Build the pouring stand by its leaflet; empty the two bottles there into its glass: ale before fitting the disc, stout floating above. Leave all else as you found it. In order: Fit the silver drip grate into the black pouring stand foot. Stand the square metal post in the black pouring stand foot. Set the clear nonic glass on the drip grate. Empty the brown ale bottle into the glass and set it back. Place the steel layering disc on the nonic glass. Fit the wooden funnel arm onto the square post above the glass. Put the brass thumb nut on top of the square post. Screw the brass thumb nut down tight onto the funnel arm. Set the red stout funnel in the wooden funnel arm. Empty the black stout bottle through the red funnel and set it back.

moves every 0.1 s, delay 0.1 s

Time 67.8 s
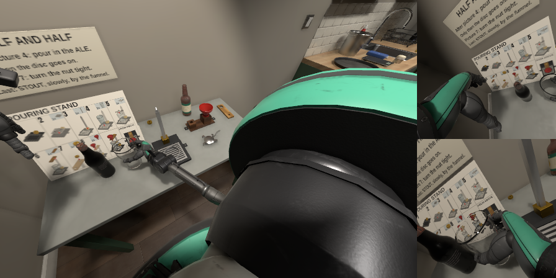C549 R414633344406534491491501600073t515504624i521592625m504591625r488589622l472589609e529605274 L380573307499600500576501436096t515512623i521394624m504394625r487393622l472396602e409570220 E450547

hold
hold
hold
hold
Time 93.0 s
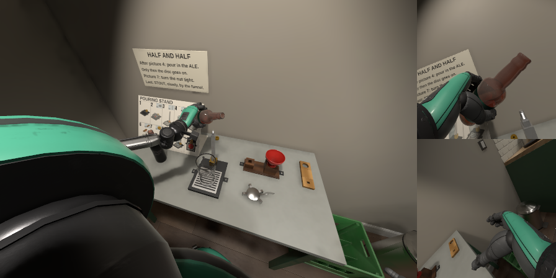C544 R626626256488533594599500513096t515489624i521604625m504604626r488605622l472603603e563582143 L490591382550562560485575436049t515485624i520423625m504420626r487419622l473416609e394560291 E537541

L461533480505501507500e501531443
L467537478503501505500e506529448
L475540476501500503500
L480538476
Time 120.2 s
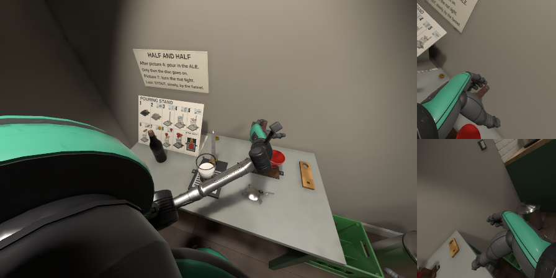C543 R626626256488533594599500513096t515489624i521604625m504604626r488605622l472603603e563582143 L561592362581527552553502416088t515505624i521402626m504402625r487402621l472403606e461603286 E537541

hold
hold
R500499500 L499499501
R500494500e500495500 L499494501e503496495
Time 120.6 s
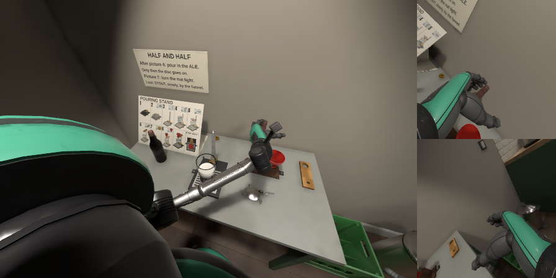C543 R626626256488533594599500513096t515489624i521604625m504604626r488605622l472603603e563582143 L561592362581527552553502416088t515505624i521402626m504402625r487402621l472403606e461603286 E537541

R500486500e500488499 L500485500e505489489
R500477500e500480499 L500476499e507481487
R499472500e499477499 L500472499e506478488
R499472500e499477499 L499472500e505477490
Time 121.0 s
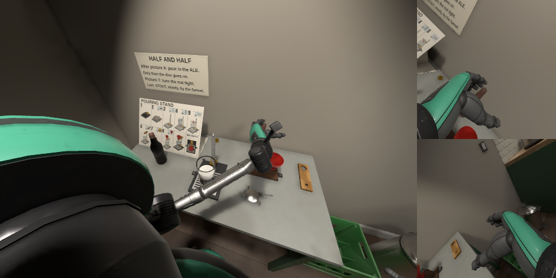C543 R627625257488533594599500513096t515489624i521604625m504604626r488605622l472603603e563581143 L562591363581527552553502415088t515505624i521402626m504402625r487402621l472403606e463603284 E537541

R500475500e500478499 L500476500e504477492
R500479500e500478500 L500480500e503478493
R500480500e501479500 L501481500e503478493
R500481500e501479500 L500481500e503478492
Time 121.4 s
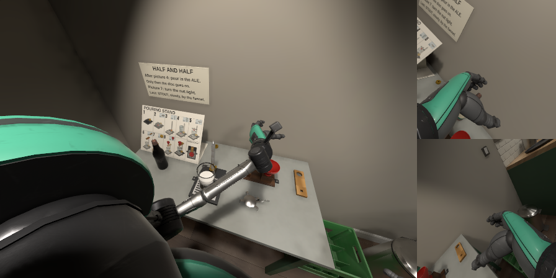C542 R629624259488533594599500513096t515489624i521604625m504604626r488605622l472603603e565583145 L563591365581527552553502415088t515505624i521402626m504402625r487402621l472403606e466605283 E537541

R500484500e502479501 L500484500e503478492
R500491500e503484502 L500491500e502484492
L500498500e502493494
Le501500497
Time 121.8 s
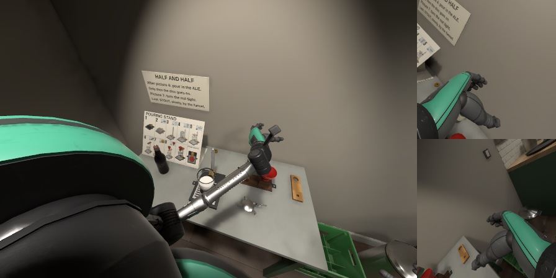C541 R629627260488533594599500513096t515489624i521604625m504604626r488605622l472603603e566584146 L564593366581527552553502415088t515505624i521402626m504402625r487402621l472403606e468605281 E537541

R500500500
hold
hold
B500501504
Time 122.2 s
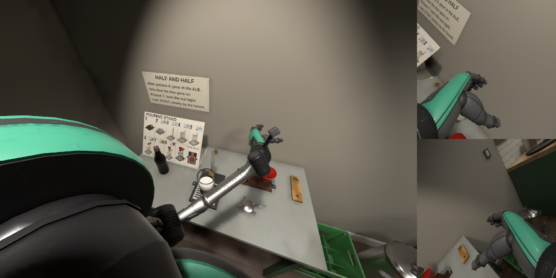C541 R629627260488533594599500513096t515489624i521604625m504604626r488605622l472603603e566584146 L564594366581527552553502415088t515505624i521402626m504402625r487402621l472403606e468605280 E537541

B501503514
B503506527
B504509540
B505511551
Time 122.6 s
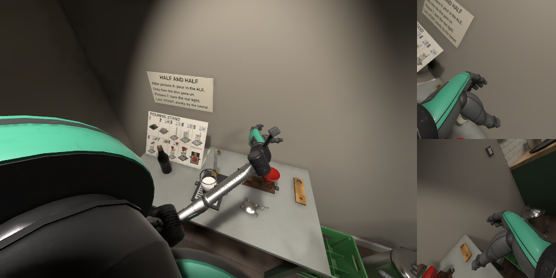C541 R629627260488533594599500513096t515489624i521604625m504604626r488605622l472603603e566584147 L564594366581527552553502416088t515505624i521402626m504402625r487402621l472403606e468605281 E537541

B505514562
B506515570
B506517576
B506517579
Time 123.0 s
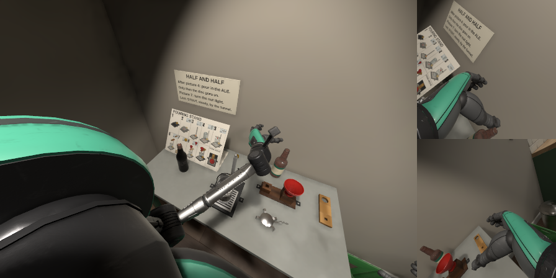C541 R629627260488533594599500513096t515489624i521604625m504604626r488605622l472603603e566584146 L564594366581527552553502416088t515505624i521402626m504402625r487402621l472403606e468605280 E537541

B506518581
B507518581
B507518578
B506516572
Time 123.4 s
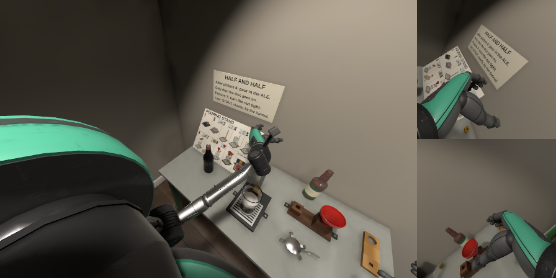C541 R629627260488533594599500513096t515489624i521604625m504604626r488605622l472603603e566584146 L564594366581527552553502415088t515505624i521402626m504402625r487402621l472403606e468605280 E537541

B505514565
B505512556
B504510545
B503507532
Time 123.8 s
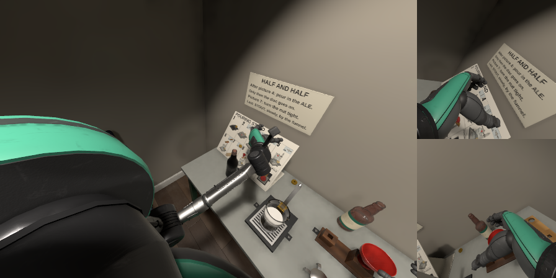C542 R629627260488533593599500513096t515489624i521604625m504604626r488605622l472603603e568584148 L564594366581527552553502415088t515505624i521402626m504402625r487402621l472403606e467605279 E537541

B501504519
hold
hold
hold
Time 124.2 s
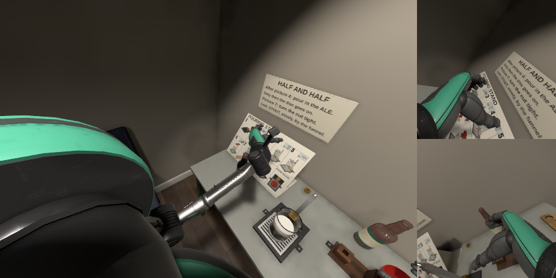C542 R629627260488533593599500513096t515489624i521604625m504604626r488605622l472603603e566584146 L564594366581527552553502415088t515505624i521402626m504402625r487402621l472403606e468605279 E537541

hold
hold
hold
hold
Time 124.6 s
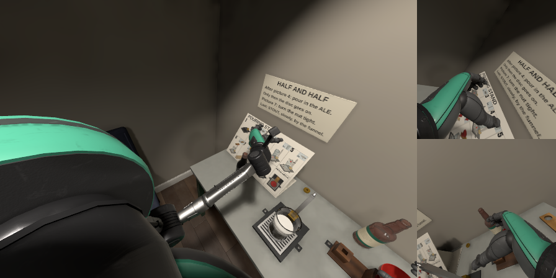C541 R629627260488533594599500513096t515489624i521604625m504604626r488605622l472603603e566584146 L564594366581527552553502415088t515505624i521402626m504402625r487402621l472403606e468605280 E537541

hold
hold
E489502
E466506
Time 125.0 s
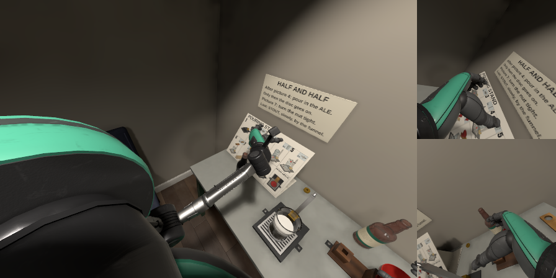C541 R629627260488533594599500513096t515489624i521604625m504604626r488605622l472603603e566584146 L564594366581527552553502415088t515505624i521402626m504402625r487402621l472403606e468605280 E537541

E434512
E401518
E372524
E351528
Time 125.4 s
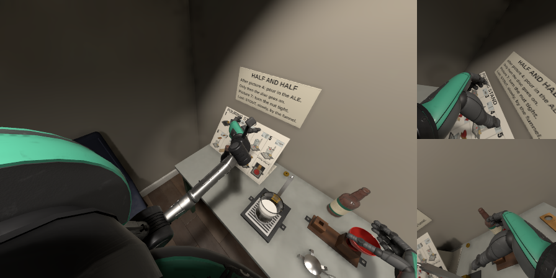C544 R620626286469533589594500533096t515489624i521604625m504604626r488605622l472603603e582583162 L534593377569527567570502428088t515505624i521402626m504402625r487402621l472403606e458605273 E526543

E339531
E339531
E349529
E370524
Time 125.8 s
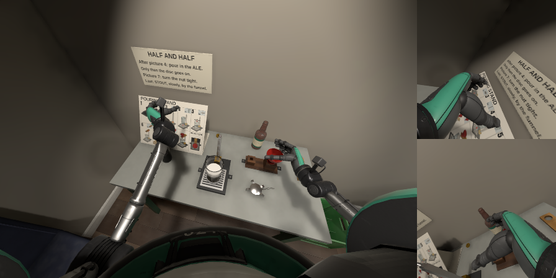C551 R562624348422533553557500582096t515489624i521604625m504604626r488605622l472603603e605581225 L440590371516527595599502483088t515505624i521402626m504402625r487402621l472403606e440602242 E489550

E399519
E434512
hold
hold
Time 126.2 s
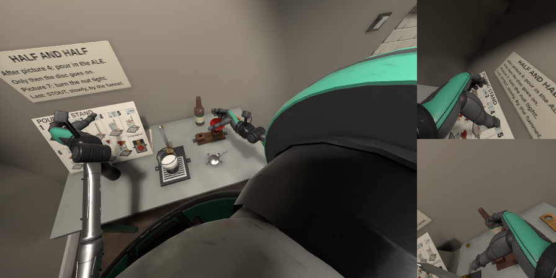C556 R501622365406533512512500599096t515489624i521604625m504604626r488605622l472603603e595579276 L382589329470527592595502530088t515505624i521402626m504402625r487402621l472403606e441600215 E462555

hold
hold
hold
hold
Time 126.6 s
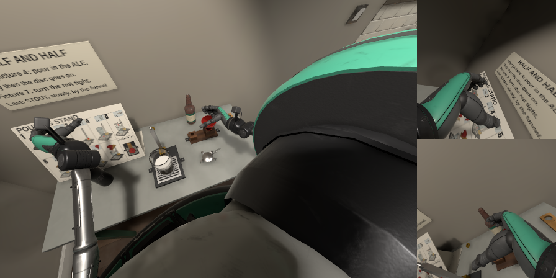C556 R494622366406533507507500600096t515489624i521604625m504604626r488605622l472603603e593579281 L377589323466527590594502535088t515505624i521402626m504402625r487402621l472403606e442600212 E459556

hold
hold
Ri501501500m500501500r500487501l500497502
Rt500499500i502502500m501502500r500460493l503473506
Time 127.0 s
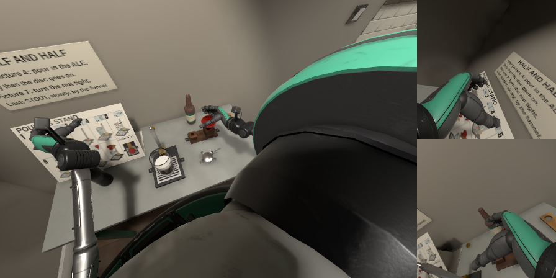C556 R494622366406533507507500600096t515489624i521604625m504604626r488605622l472603603e593579281 L377589323466527590594502535088t515505624i521402626m504402625r487402621l472403606e442600212 E459556

Ri503502500m502502500r502440466l506445493
Rt500499500r502454448l507443464
Rt500499500r502480459l504468455
Rr501497482l501494467
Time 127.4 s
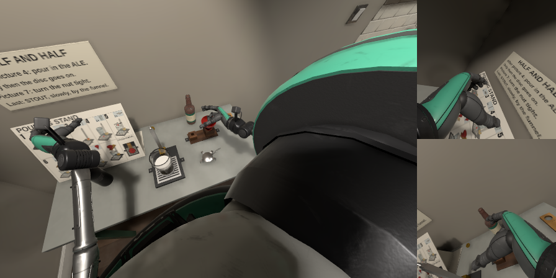C556 R494622366406533507507500600096t515489623i524606624m506606626r489542588l478545593e593579281 L377589323466527590594502535088t515505624i521402626m504402625r487402621l472403606e442600212 E459556

Rl500501489
Rt500501500i500496501m500499499r500500496l500501495
R500499497501499498500t500506501i500490501m500494499 L498501494e494500493
R500498494501498494500t500511501i500486501m500489500 L494502486e485500483
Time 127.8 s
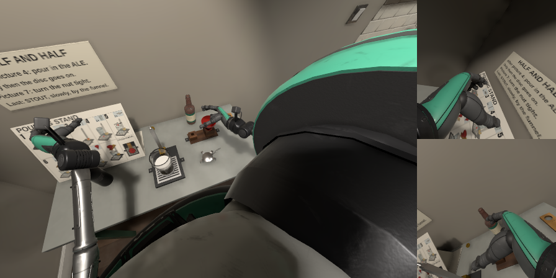C556 R494622366406533507507500600096t515488623i524606624m506606626r490540570l479538562e593579281 L377589323466527590594502535088t515505624i521402626m504402625r487402621l472403606e442600212 E459556

R501497489502496489500t500515501i500488500m500487500 L489511475e479499470
R503496485503494486500t500513500i500489500m500488500 L486521467e485500463
R504497483504493483500t500512500i500488500m500488500 L484528464
R506501484504492482500t500513500i500488500m500488500 L486529466
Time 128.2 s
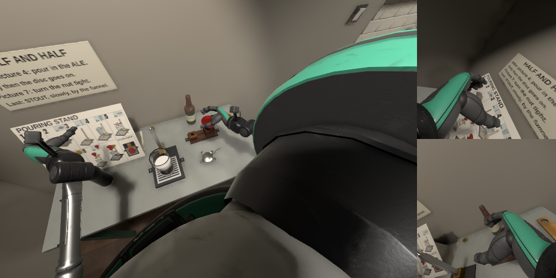C556 R495622361411545503502497600070t515504624i524588625m506591625r490540567l478539560e594578277 L373593314466527590594502535088t515505624i521402626m504402625r487402621l472403606e436600201 E459556

R508504486504492483500t500513500i500488500m500488500 L489524473
R509506487504493483500t500511500i500488500m500488500 L493517482
R509509488504493483500t500509500i500489500m500488500 L496508491
R510511488504493482500t500509500i500494500m500493500 L498503497
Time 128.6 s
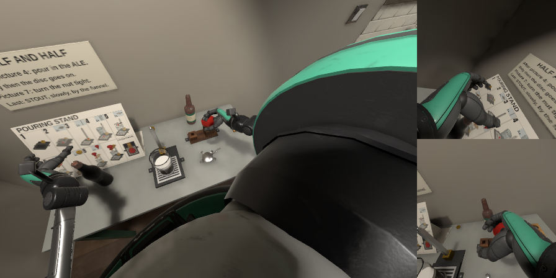C556 R498624355425566498490492599039t515519624i524572626m506575625r490540567l478539560e596576274 L369602303466527590594502535088t515505624i521402626m504402625r487402621l472403606e436600190 E459556

R510513489504492482500t500503500i500497500m500495500
R511515490504492482500t500504500m500497500
R511517490504492483500t500503499i500498499m500498499r500501499
R511519491504493483500t500501500i500500499m500499500
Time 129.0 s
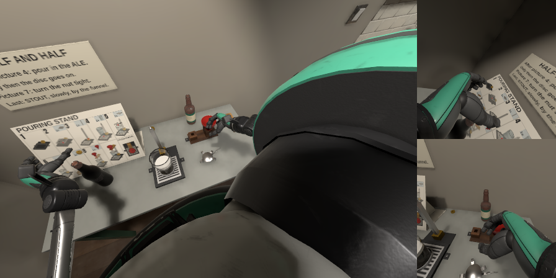C556 R503630350444583495477490597025t515526625i524565626m506567625r490540567l478539560e598573274 L368603302466527590594502535088t515505624i521402626m504402625r487402621l472403606e436600189 E459556

R510520492504493482500t500501500i500501500
R510522493504493482500
R509523494504493482500
R508525495504493483500
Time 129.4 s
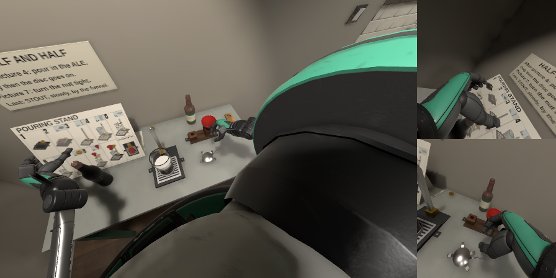C556 R508638347467594496466492594023t515528624i524566625m506566625r490540566l478539559e598573276 L368603302466527590594502535088t515505624i521402626m504402625r487402621l472403606e436600190 E459556

R507524496504493483500
R506524497504493484500
R504519498503495487500
R502513498502496492500
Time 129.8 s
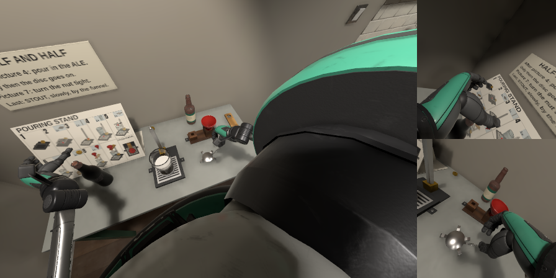C556 R512649346491600499455497589022t515529624i524566625m506566625r490540566l478539559e596576278 L368603302466527590594502535088t515505624i521402626m504402625r487402621l472403606e436600190 E459556

R501507499501498496500
R500503500500499498500
hold
hold
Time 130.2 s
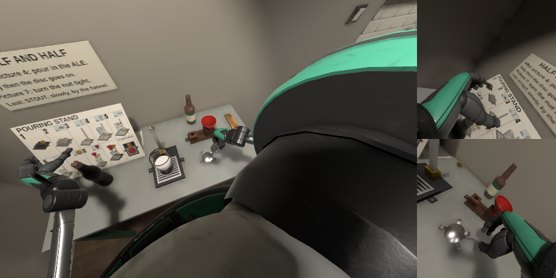C556 R513653345499600501452499588022t515529624i524566625m506566625r490540566l478539559e594578279 L368603302466527590594502535088t515505624i521402626m504402625r487402621l472403606e436600190 E459556

R500507500
R500515500501500499500
R499523500e491509499
R499526500
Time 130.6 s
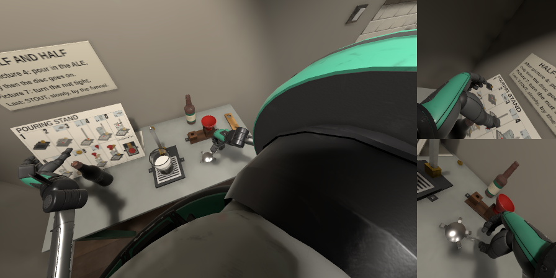C556 R514656345500600501452499588022t515529624i524566625m506566625r490540566l478539559e593579279 L368603302466527590594502535088t515505624i521402626m504402625r487402621l472403606e436600190 E459556

R500522500
R500514500
R499506500500500500500
hold
